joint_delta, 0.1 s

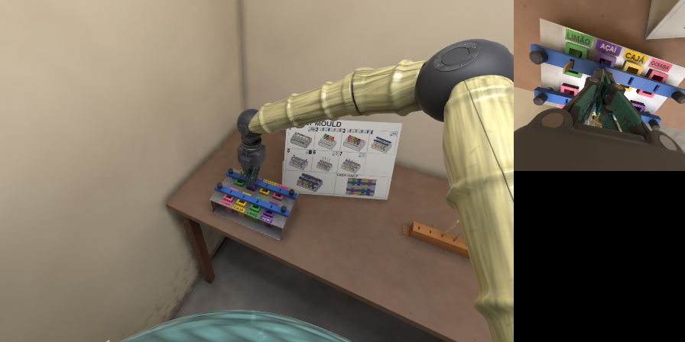R joints 108 -8 54 83 119 57 79, 682 270 135, -3 0 -100, -6 -100 0, 1. Torso joints 728. Base. Camera 125 30 779, 66 26 -71, 37 -93 0

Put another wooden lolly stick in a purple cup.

R501497498499499502502510 B500500500
